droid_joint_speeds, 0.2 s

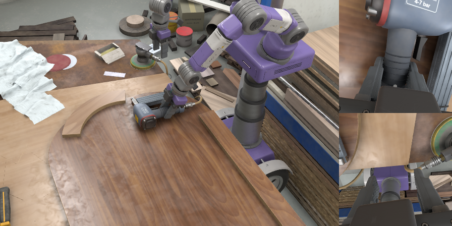R joints -15 41 -2 94 -23 53 23, 493 -84 160, 0 0 -100, 9 -100 0, 58. L joints 2 51 -6 93 -4 15 -3, 581 163 47, 35 -20 -92, -1 -98 21, 38. Torso joints 322. Camera 1122 1291 1234, -32 -65 -69, -90 43 1

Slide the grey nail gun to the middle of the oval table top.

[-0.01, -0.02, 0.00, 0.03, 0.00, -0.01, 0.01, 0.38, -0.03, -0.14, -0.12, -0.11, 0.07, 0.20, 0.13, 0.70, 0.001]
